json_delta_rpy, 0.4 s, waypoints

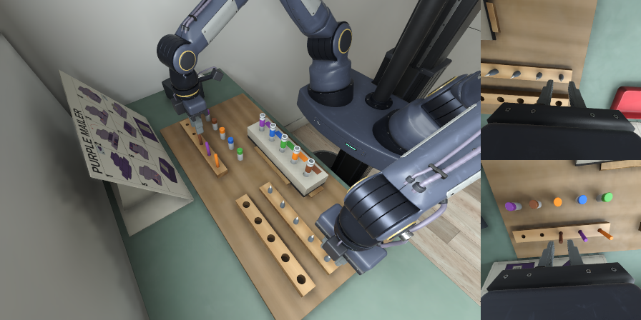R 567 -234 118, 0 0 -100, 6 100 0, 26. L 517 247 87, 0 0 -100, 6 100 0, 30. Camera 742 252 611, -33 -50 -80, -80 59 -4

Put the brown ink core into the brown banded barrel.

{"right": {"position": {"x": 0.4, "y": 0.5, "z": -19.2}, "rotation": {"roll": -0.1, "pitch": -0.1, "yaw": 0.0}}, "left": {"position": {"x": 0.4, "y": -0.1, "z": -0.2}}}
